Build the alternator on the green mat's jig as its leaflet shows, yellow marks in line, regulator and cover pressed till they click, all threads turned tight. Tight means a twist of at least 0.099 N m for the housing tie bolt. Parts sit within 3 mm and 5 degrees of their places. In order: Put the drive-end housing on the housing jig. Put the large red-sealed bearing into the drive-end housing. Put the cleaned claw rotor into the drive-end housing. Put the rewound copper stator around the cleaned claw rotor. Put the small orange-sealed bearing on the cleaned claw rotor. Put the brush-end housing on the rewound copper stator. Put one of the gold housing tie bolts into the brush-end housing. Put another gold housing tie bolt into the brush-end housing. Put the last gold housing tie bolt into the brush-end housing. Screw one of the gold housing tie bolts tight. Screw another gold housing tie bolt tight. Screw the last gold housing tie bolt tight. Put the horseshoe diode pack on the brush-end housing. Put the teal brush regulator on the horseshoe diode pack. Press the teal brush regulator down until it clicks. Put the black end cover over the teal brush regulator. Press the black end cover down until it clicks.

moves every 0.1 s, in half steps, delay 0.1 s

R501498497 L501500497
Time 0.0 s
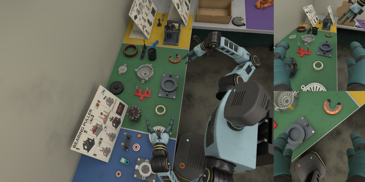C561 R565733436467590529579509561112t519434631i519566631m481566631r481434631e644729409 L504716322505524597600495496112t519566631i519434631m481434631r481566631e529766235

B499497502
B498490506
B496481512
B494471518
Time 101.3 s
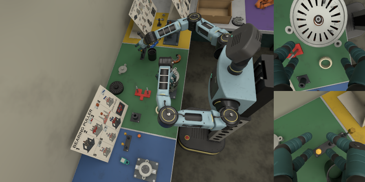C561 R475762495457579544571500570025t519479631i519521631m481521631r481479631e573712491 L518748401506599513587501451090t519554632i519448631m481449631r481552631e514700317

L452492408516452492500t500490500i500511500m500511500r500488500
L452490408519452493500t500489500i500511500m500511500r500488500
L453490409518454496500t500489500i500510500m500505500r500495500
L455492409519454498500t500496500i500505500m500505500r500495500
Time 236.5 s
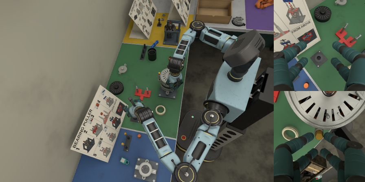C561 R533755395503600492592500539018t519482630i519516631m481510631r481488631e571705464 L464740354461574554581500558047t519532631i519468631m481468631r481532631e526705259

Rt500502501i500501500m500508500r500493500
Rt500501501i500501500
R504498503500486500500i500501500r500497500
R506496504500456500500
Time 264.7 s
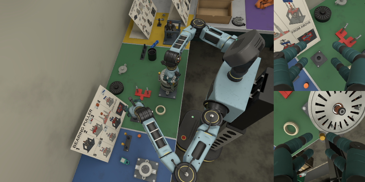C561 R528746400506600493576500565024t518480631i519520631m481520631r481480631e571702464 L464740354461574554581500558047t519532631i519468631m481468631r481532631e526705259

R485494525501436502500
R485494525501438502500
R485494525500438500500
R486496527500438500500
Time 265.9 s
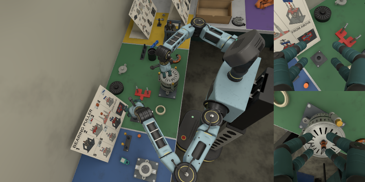C561 R519744413509600502472501596024t518480631i519520631m481520631r481480631e571698463 L464740354461574554581500558047t519532631i519468631m481468631r481532631e526705259

R485500525501438502500
R487500524500438500500
R487502524500438500500
R486504527500436500500
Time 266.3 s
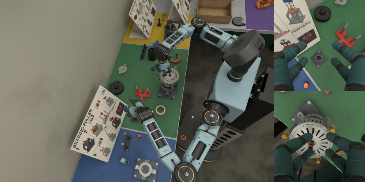C561 R516744417507600505438500578024t518480631i519520631m481520631r481480631e571698463 L464740354461574554581500558047t519532631i519468631m481468631r481532631e526705259

R486506527501436502500
R486508527501436502500
R488508526501438502500
R487508524500438500500
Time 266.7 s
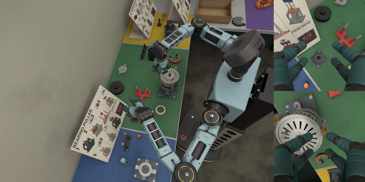C561 R513746422504600507413500549024t518480631i519520631m481520631r481480631e571699464 L464740354461574554581500558047t519532631i519468631m481468631r481532631e526705259

R489514523500444500500
R490520520500450500500
R493518514500468500500
hold
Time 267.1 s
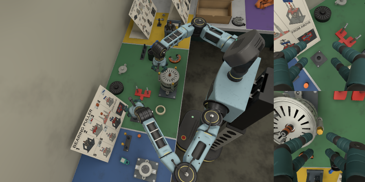C561 R510748426502600508401500517024t518480631i519520631m481520631r481480631e572700465 L464740354461574554581500558047t519532631i519468631m481468631r481532631e526705259

hold
hold
hold
R510520498501538502500t500502500i500498500m500498500r500502500
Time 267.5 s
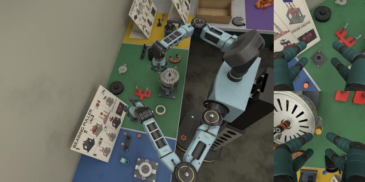C561 R510749427501600508400500510024t518480631i519520631m481520631r481480631e572701465 L464740354461574554581500558047t519532631i519468631m481468631r481532631e526705259

R515536495501568502500t500506499i500491498m500491498r500509498
R515536495501564502500t500504500i500496500m500496500r500504500
R510520498500536500500t500504501i500497501m500497501r500503501
R506508499500514500500t500503500i500498501m500498501r500502501
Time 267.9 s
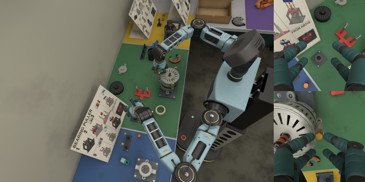C561 R511754426503600508408500540015t518485631i519515630m481515630r481485630e572703465 L464740354461574554581500558047t519532631i519468631m481468631r481532631e526705259

Rt500504500i500497501m500497501r500503501
Rt500505500i500495500m500496500r500504500
Rt501500500i500501500m500495500r500505500
Ri500500499m500495500r500505500
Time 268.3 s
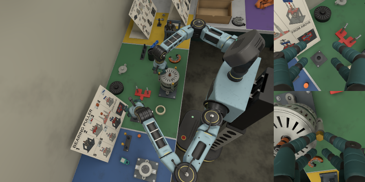C561 R512755426503600508410500543011t518488631i519514632m481512631r481488631e572703465 L464740354461574554581500558047t519532631i519468631m481468631r481532631e526705259

R503500501500502500500m500495500r500505500
Rt500499500m500495500r500505500
R504500500500508500500t500502500i500496499m500497499r500503499
R509500496500544500500t500508497i500487495m500489494r500511494
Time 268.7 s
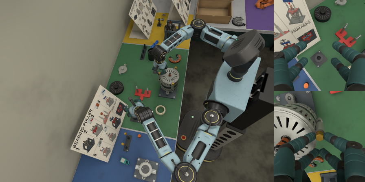C561 R512755426504600508410500544012t519486631i519515631m481507631r481493631e572703465 L464740354461574554581500558047t519532631i519468631m481468631r481532631e526705259

R514500491500586500500t500514494i500479491m500481489r500519489
R515500489500616500500t500515493i500476488m500479487r500521487
R515498484500630500500
R511498481500634500500r500521488
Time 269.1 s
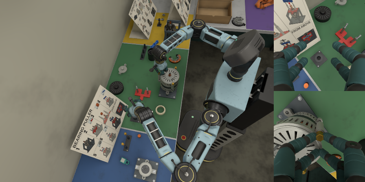C561 R513755424507600505442500582008t519489630i519513630m481505630r481495630e572704465 L464740354461574554581500558047t519532631i519468631m481468631r481532631e526705259

R508498481500636500500
R504498480500636500500
R500498480500636500500
R496498482500636500500
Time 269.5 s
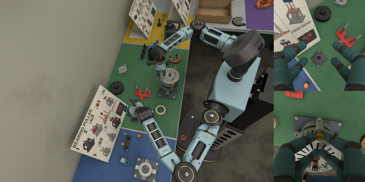C561 R514755421509600499520500598008t519489630i519513630m481505630r481495630e572705465 L464740354461574554581500558047t519532631i519468631m481468631r481532631e526705258

R492498484500634500500
R490498487500634500500
R489498490500636500500
R486498493501636502500
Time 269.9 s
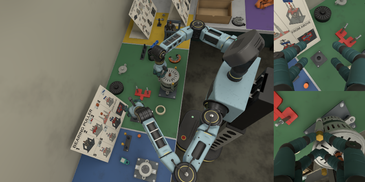C561 R512755418506600493585499553008t519489630i519513630m481505630r481495630e572706465 L464740354461574554581500558047t519532631i519468631m481468631r481532631e526705258

R485498496501636502500e500492500
R485498501501636502500e500488500
R485498505500636500500
R486498509500636500500
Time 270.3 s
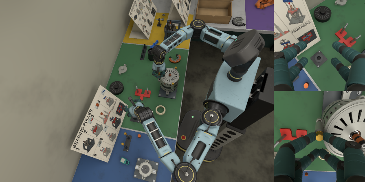C561 R508755417498600492597500475008t519488630i519512630m481505630r481495630e572705466 L464740354461574554581500558047t519532631i519468631m481468631r481532631e526705258

R487498510498636501500
R492498515499636503500
R494498516501636502500
R498498519500636500500
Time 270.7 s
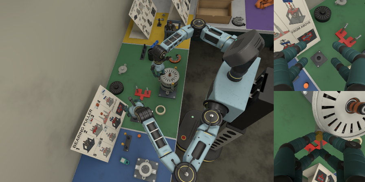C561 R506755420492600495548499412008t519488630i519512630m481505630r481495630e573703466 L464740354461574554581500558047t519532631i519468631m481468631r481532631e526705258

R500498520500636500500
R505498520500634500500
R509496518500628500500t500512495i500483492m500484491r500516491
R508496512500590500500t500504499i500494498m500495498r500506498
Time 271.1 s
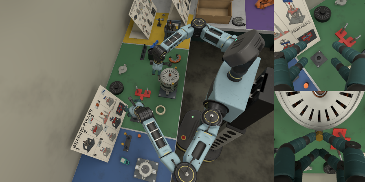C561 R505755423492600502469499405008t519488630i519512630m481505630r481495630e573702466 L464740354461574554581500558047t519532631i519468631m481468631r481532631e526705258

R505496506501548502500t500499500i500501500m500501500r500499500
Rt500497500i500503500m500503500r500497500
R503496501t500496500i500505500m500505500r500495500
Rt500494500i500507500m500510500r500490500
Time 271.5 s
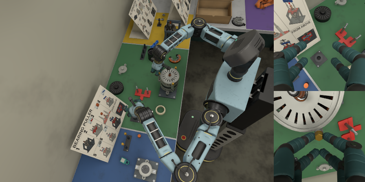C561 R506755424492600505442499418013t519485631i519514631m481508630r481492630e573702466 L464740354461574554581500558047t519532631i519468631m481468631r481532631e526705258

Ri500503501
Rt500499500i500501500m500507500r500493500
hold
Rm500502501
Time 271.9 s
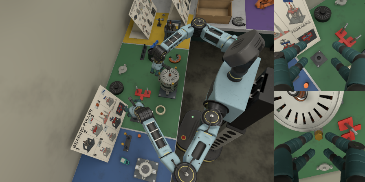C561 R506755424492600505442499418022t519480631i519519631m481517630r481483631e573702466 L464740354461574554581500558047t519532631i519468631m481468631r481532631e526705259

R504500500500492500500
R501496493500452500500
R498494487500406500500
R499494483500372500500
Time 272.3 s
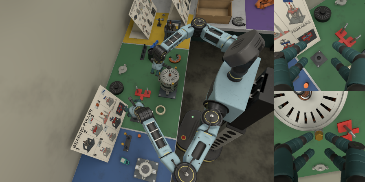C561 R506755424492600504456500410021t519481631i519518631m481518631r481482631e573702466 L464740354461574554581500558047t519532631i519468631m481468631r481532631e526705259

R501496479500360500500
R506498480500356500500
R508500481500354500500
R514500482500354500500
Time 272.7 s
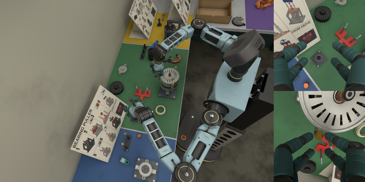C561 R505754420492600496536500407021t519481631i519518631m481518631r481482631e573703466 L464740354461574554581500558047t519532631i519468631m481468631r481532631e526705259

R517500485500354500500
R522498490500356500500
R523498493500356500500
R523498498500356500500
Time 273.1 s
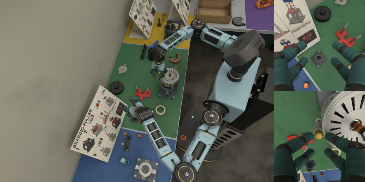C561 R508754417498600492595499468021t519481631i519518631m481518631r481482631e572704466 L464740354461574554581500558047t519532631i519468631m481468631r481532631e526705259

R523500502500354500500
R523500507500354500500
R521500512500354500500
R518498516500356500500
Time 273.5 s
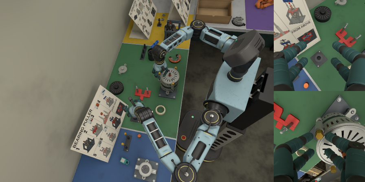C561 R512754418505600493585499552021t519481631i519518631m481518631r481482631e572705465 L464740354461574554581500558047t519532631i519468631m481468631r481532631e526705259

R515498517500356500500
R511498519500356500500
R508500521500354500500
R501500522499354498500
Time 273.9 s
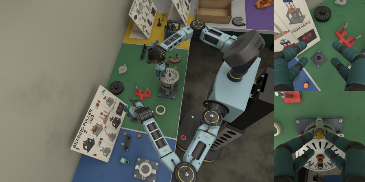C561 R514754421508600499515499599021t519481631i519518631m481518631r481482631e572705465 L464740354461574554581500558047t519532631i519468631m481468631r481532631e526705259

R497500521500354500500
R492500521500356500500
R491502518500356500500t500505500i500496500m500494499r500504500
R486504513500356500500
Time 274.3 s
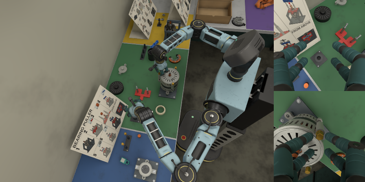C561 R513754425506600506434500575020t519482631i519518631m481518631r481482631e572705465 L464740354461574554581500558047t519532631i519468631m481468631r481532631e526705259

R486504509500362500500t500505500m500494500
R490502507500404500500t500505500i500501500m500495500r500504500
R495500504501450502500t500499500m500496500
R501500502t500499500m500495500r500504501
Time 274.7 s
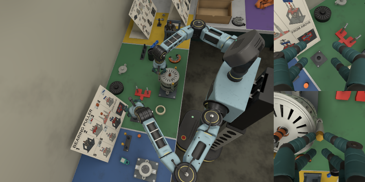C561 R510755426501600508401500513013t519487631i519516631m481511631r481487631e572704466 L464740354461574554581500558047t519532631i519468631m481468631r481532631e526705259

Rm500495500r500504500
R503500501500502500500m500495500r500504500
Rr500505500
Rr500504500
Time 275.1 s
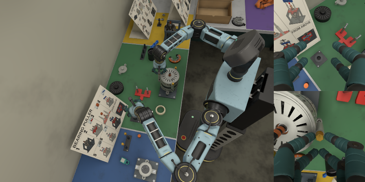C561 R510755426500600509400499510015t519485631i519517631m481506631r481491631e572704466 L464740354461574554581500558047t519532631i519468631m481468631r481532631e526705259

R504498500500508500500r500505500
R510498498500548500500t500506497i500492497m500491495r500508496e496492495
R515498495500592500500t500507497i500491497m500490495r500508495
R518500491500626500500t500507498i500491497m500489495r500509495
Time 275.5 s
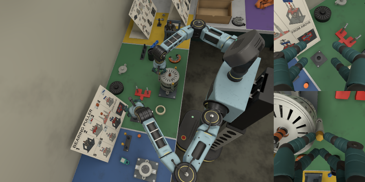C561 R511755426502600509403500525012t519487630i519515630m481505631r481493631e572704466 L464740354461574554581500558047t519532631i519468631m481468631r481532631e526705259

R519500489500640500500t500507498i500491497m500488495r500510495
R517498485500644500500t500508497i500490496m500487494r500511494
R514498482500644500500t500508497i500488496m500486493r500513494
R508498481500644500500t500509496i500487495m500485492r500514493
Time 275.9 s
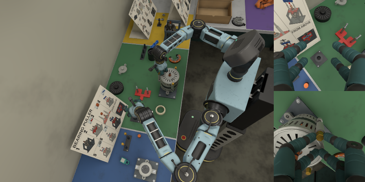C561 R513755424508600505453500588010t518488630i519514630m481504631r481493630e572704465 L464740354461574554581500558047t519532631i519468631m481468631r481532631e526705259

R506498480500646500500i500486494r500515492
R501498479500646500500t500510496i500485494m500483491r500516492
R498498481500646500500t500511496i500483493m500482490r500518491
R492498484500644500500t500512495i500482492m500481489r500519490
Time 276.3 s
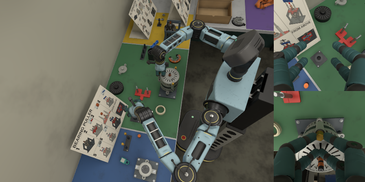C561 R513755420509600497537499593009t519488630i519514630m481504631r481493630e572705465 L464740354461574554581500558047t519532631i519468631m481468631r481532631e526705259

R489498485501644502500i500481491m500480488r500520489
R486498489501646502500t500513493i500480490m500479487r500521488
R486498493501646502500t500514493i500479490m500478486r500522487
R484498499498646501500
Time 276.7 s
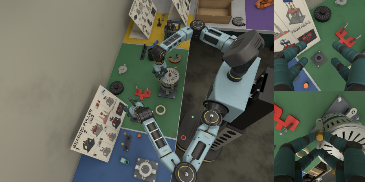C561 R511755417503600492595499531008t519488630i519513630m481504630r481493630e572705465 L464740354461574554581500558047t519532631i519468631m481468631r481532631e526705258

R483498501498646501500
R485498505500646500500
R487498510500644500500
R489498514501644502500
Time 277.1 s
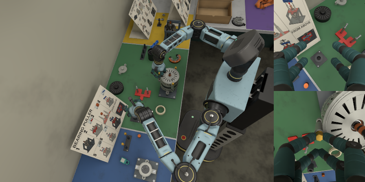C561 R507755418496600492585499447008t519488630i519513630m481504630r481493630e572705466 L464740354461574554581500558047t519532631i519468631m481468631r481532631e526705258

R492498517501644502500
R496498520501646502500e500488500
R500498520500646500500e499486498
R505496520500646500500
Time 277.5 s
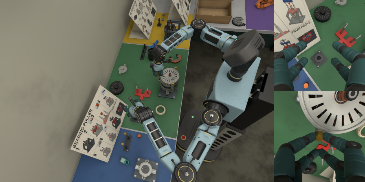C561 R505755421491600498514500401008t519488630i519512630m481504630r481493630e573704466 L464740354461574554581500558047t519532631i519468631m481468631r481532631e526705258

R509496518500638500500t500511495i500485493m500483490r500517491
R508496512500598500500t500504498i500495498m500494497r500506497
Rt500499500i500501500m500501500r500499500
R504494503t500497500i500503500m500503500r500497500
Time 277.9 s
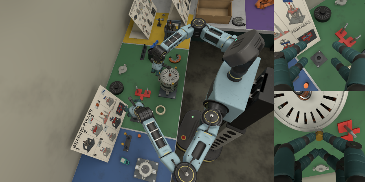C561 R506755424493600504445500416010t519487630i519513630m481504631r481492631e573702466 L464740354461574554581500558047t519532631i519468631m481468631r481532631e526705258

R503496501t500496500i500505500m500505500r500495500
Rt500494500i500507500m500512500r500491500
Ri500504500
Rt500499500i500501501m500509500
